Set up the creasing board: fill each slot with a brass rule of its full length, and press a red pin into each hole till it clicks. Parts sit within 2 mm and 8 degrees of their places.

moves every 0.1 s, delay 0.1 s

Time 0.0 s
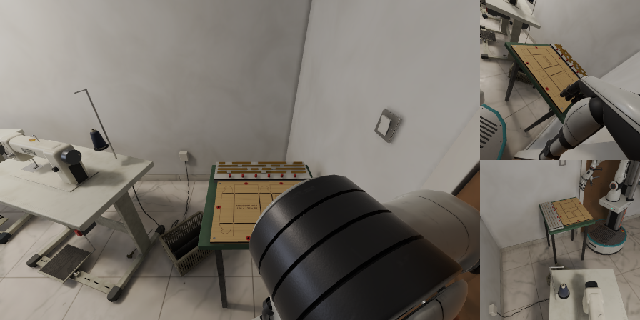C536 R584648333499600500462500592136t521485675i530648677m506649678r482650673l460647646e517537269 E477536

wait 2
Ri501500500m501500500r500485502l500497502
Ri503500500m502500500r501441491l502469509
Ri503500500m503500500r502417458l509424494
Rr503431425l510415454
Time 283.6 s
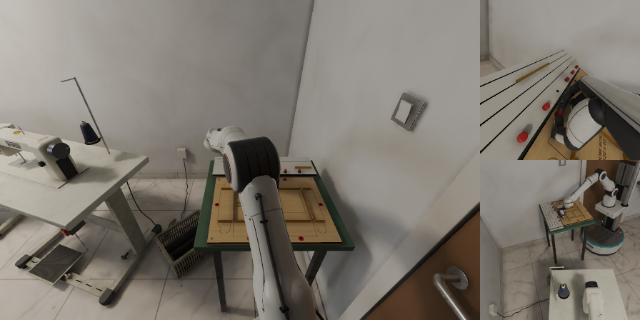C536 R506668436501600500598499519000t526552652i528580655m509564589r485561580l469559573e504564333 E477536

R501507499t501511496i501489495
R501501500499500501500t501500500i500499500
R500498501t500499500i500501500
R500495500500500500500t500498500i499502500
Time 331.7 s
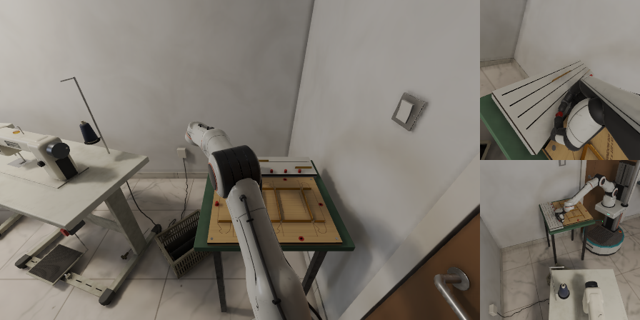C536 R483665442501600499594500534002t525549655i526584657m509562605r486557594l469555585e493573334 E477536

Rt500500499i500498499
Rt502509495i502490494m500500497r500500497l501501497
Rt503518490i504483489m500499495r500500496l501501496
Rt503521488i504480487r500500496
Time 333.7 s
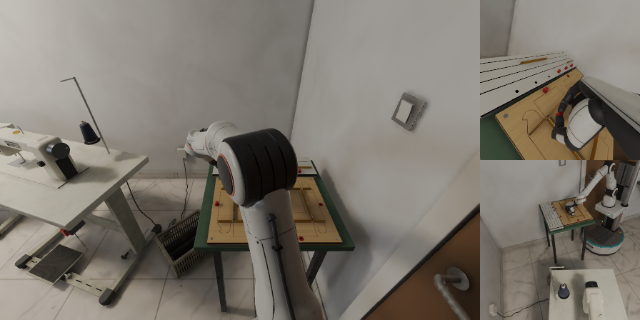C536 R492657406500600501594500535000t524552654i527580656m509564589r486560579l469559572e504546302 E477536

R512499450
R512499450
R513499451
R513500450
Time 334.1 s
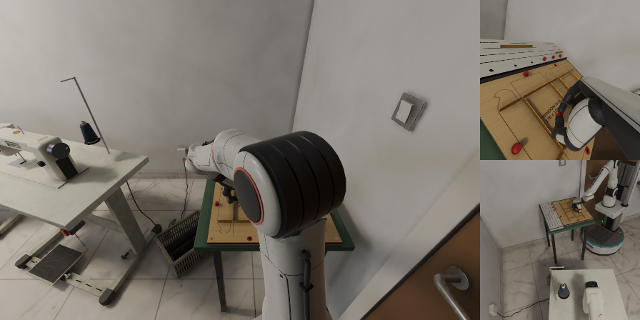C536 R499655390500600501593499536000t524552654i527580656m509564589r486560579l469559572e512540293 E477536

R513500449
R512500451
R511500455
R509501462
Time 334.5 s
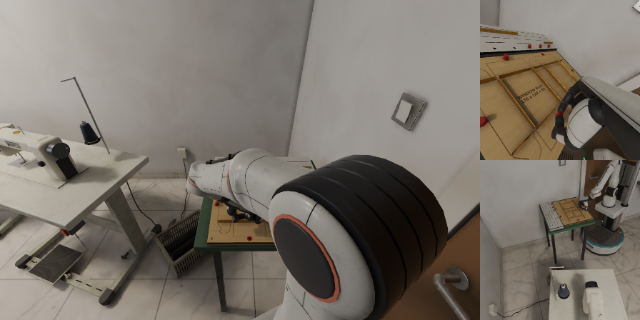C536 R504655368500600501593499536000t524552654i527580656m509564589r486560579l469559572e522537276 E477536

R506503474
R503506486
R501510495
R501510500
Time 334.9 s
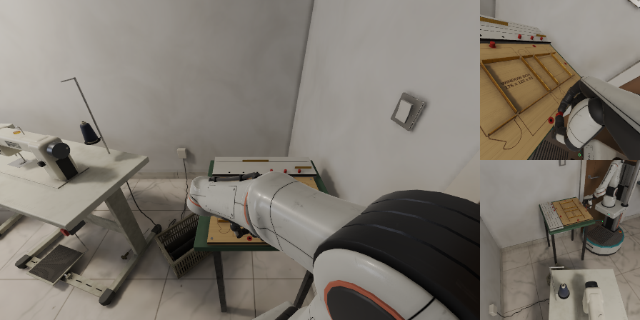C536 R507657356501600500593499536000t524552654i527580656m509564589r486560579l469559572e527538267 E477536

R500508501
R500504500
R500502500
hold
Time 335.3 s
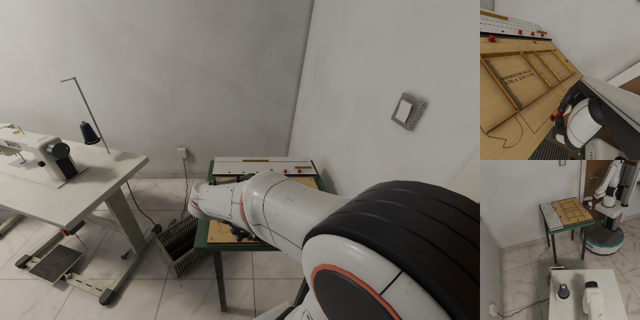C536 R507661356501600499594499535000t524552654i527580656m509564589r486560579l469559572e526537269 E477536

hold
hold
Rt505522489r499501500
hold
R500500501
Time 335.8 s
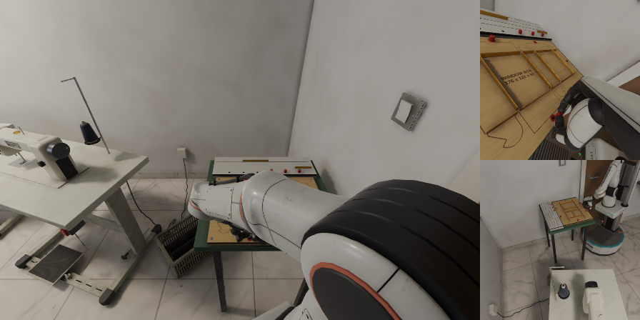C536 R507661356501600499594499535000t524552654i527580656m509564589r486560579l469559572e526537270 E477536

hold
hold
hold
R500503500
R501507500
